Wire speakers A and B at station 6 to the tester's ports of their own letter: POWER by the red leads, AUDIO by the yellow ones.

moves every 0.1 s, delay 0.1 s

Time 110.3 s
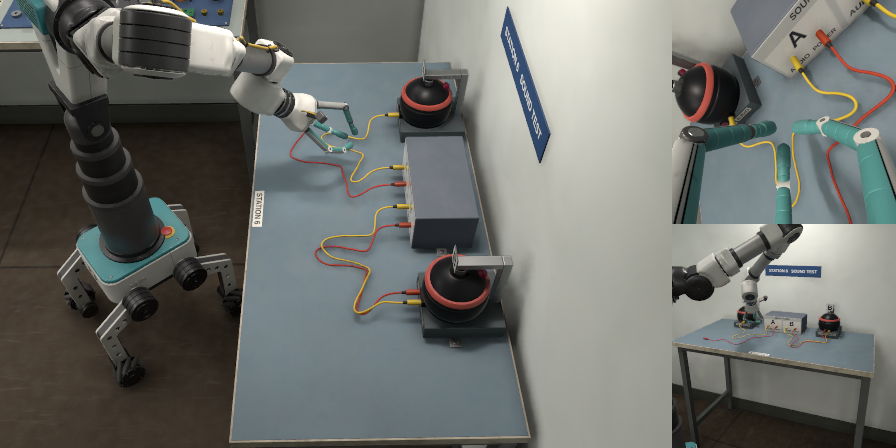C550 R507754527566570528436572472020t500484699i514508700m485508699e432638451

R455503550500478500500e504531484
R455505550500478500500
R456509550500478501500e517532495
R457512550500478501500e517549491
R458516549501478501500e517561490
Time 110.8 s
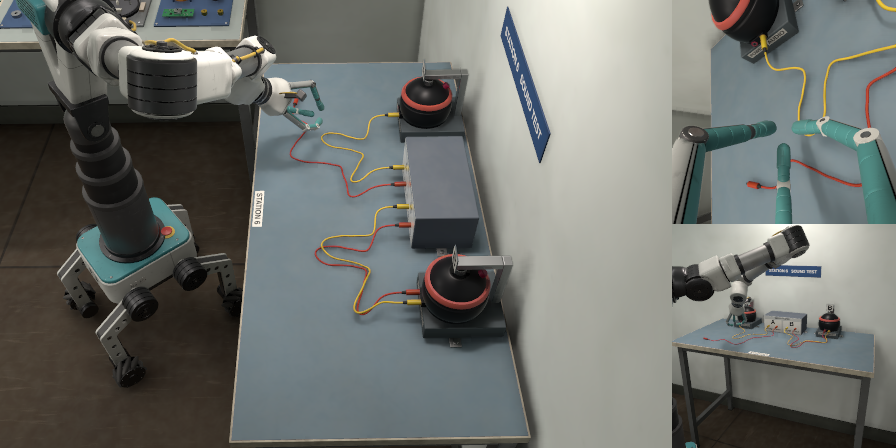C550 R486757551552570548449571451020t500484699i514508700m485508699e436656444

R458519547501478500500e521559498
R462520543500478500500e523546505
R467520536499479500500
R475518527500482500500
R482513518500486500500
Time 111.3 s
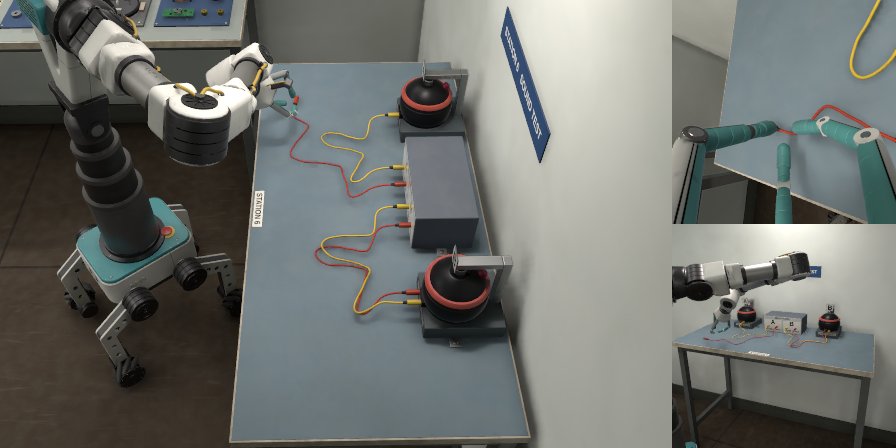C550 R471764568537570561464571439020t500484699i514508700m485508699e444674444

R490508510500491500500
R494503505
hold
hold
hold
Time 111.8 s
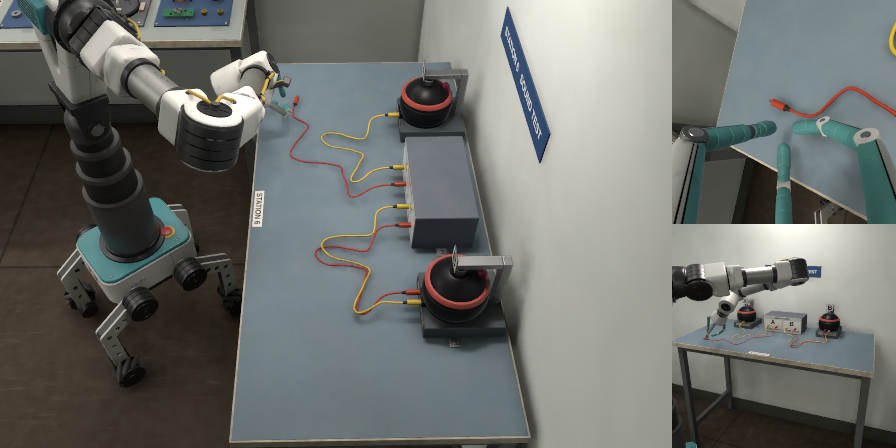C550 R466768573528571565473571435020t500484699i514508700m485508699e447678446

R503501507
R509504513500501500500
R515510521
R519516524500502500500
R516520523
